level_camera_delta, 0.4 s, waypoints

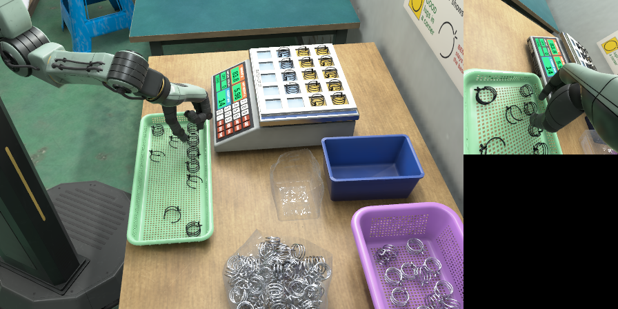R -128 775 859, 15 98 -13, 67 0 74, 21, tips 19 29 149, 20 84 150, 8 52 89, -13 48 80. Base. Camera 822, -3 71 70, 100 4 0

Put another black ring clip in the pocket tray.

R498524501499500501501t500499500i500500500m499500499r500500500 B500500500
